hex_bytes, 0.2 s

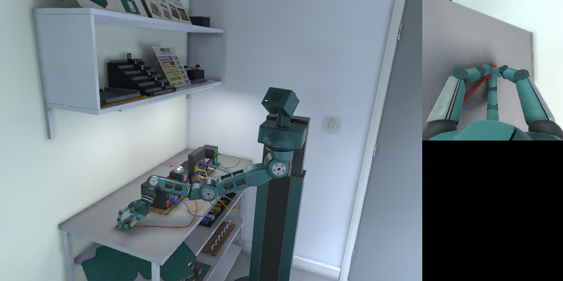R -393 813 1250, -76 64 -11, -45 -39 81, 3, tips 0 -12 151, 4 2 148, -11 7 152. Base. Camera 1671, 1 30 95, 100 -4 0

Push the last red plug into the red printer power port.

7EE7FF7FF800800800FFF800800800800800800800800800800800800
